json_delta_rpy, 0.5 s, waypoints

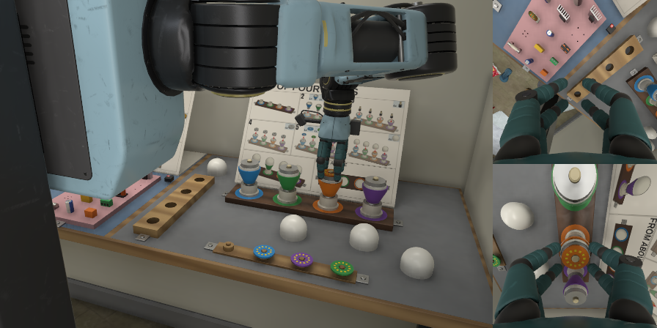R 539 -289 110, -1 0 -100, 100 0 -1, 38, tips 18 -27 131, 19 27 131, -19 27 130, -19 -27 131. L 398 148 203, 1 0 -100, 70 -71 0, 19, tips 19 18 131, 19 -18 131, -19 -18 131, -19 18 131. Base. Camera -332 -390 469, 87 31 -38, 34 -94 1

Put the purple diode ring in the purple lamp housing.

{"right": {"position": {"x": -70.1, "y": 3.2, "z": 25.3}, "rotation": {"roll": 0.0, "pitch": -0.2, "yaw": 0.0}, "grip": 0.38, "thumb": {"thumb_x": 0.0, "thumb_y": -2.0, "thumb_z": 0.0}, "index": {"index_x": 0.0, "index_y": 2.0, "index_z": 0.0}, "middle": {"middle_x": 0.0, "middle_y": 2.0, "middle_z": 0.0}, "ring": {"ring_x": 0.0, "ring_y": -2.0, "ring_z": 0.0}}, "left": {"position": {"x": 0.1, "y": 0.0, "z": -0.1}, "index": {"index_x": 0.0, "index_y": 0.2, "index_z": -0.1}, "middle": {"middle_x": 0.0, "middle_y": -0.3, "middle_z": -0.6}, "ring": {"ring_x": 0.0, "ring_y": 0.1, "ring_z": 0.0}}, "base": {"forward": 0.1, "left": 0.1, "turn_left": 0.0}}
